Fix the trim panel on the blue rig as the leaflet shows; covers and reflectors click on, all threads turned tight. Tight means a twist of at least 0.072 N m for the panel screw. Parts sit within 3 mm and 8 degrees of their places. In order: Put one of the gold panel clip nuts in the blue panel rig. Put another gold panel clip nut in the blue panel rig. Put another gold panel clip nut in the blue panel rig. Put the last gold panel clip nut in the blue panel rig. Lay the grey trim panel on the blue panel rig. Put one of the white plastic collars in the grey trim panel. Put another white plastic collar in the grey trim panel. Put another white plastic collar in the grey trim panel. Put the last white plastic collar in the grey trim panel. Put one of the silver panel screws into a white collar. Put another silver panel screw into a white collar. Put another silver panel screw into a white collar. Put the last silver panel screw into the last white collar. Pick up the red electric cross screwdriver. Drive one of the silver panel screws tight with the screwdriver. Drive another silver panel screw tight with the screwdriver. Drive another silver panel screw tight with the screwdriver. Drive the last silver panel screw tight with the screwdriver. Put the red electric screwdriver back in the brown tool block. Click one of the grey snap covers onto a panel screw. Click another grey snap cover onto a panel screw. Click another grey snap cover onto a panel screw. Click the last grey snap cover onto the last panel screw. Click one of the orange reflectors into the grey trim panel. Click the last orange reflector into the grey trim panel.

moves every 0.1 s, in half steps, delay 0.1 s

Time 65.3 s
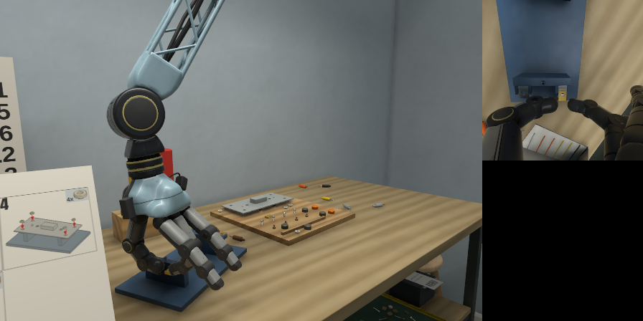C511 R467577392514599498589486456015t500480658i530621660m500518660r470621660e515413424

R499500497i500502498
R498500495r500501499
R496500494500500504500i500501499
R496500494501498512500
R493500497503498517500
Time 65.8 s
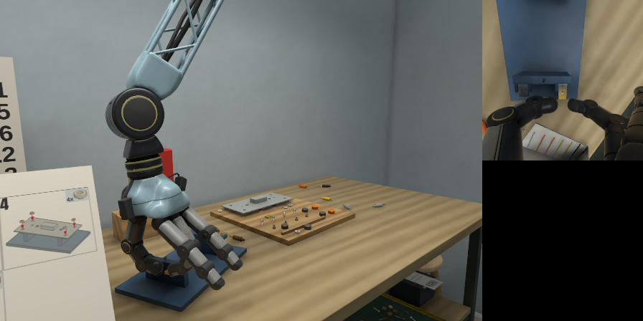C511 R466577391513599498589487456016t500480658i530624657m500518660r470624657e515413423

R487500498504498520500
R486502502501498516500
R486500507
R492500512
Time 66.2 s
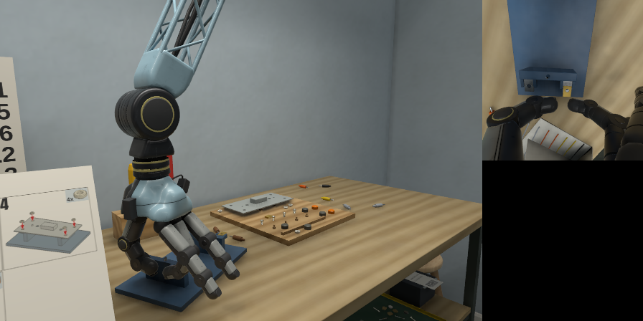C511 R464577391501600500590499457016t500480658i530625657m500518660r470624657e513407420

R498500513
R502500510
R503498508
R504498506
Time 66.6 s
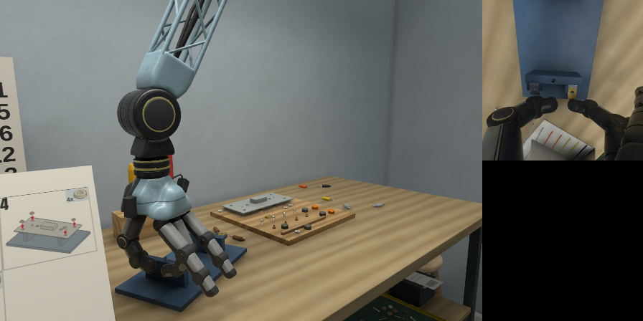C511 R463577393501600500590499457016t500480658i530625657m500518660r470624657e514408421

R505500504e505500507
R503500504e504504506
Rm500500501e501504503
hold
